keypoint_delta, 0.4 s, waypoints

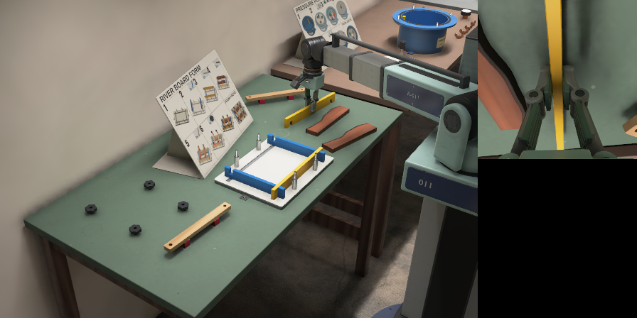R 247 965 1868, 0 100 0, -72 1 69, 11. Base. Camera 994, -1 54 84, 100 1 0

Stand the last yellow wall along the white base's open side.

R492452476493500509508499494 B501500500
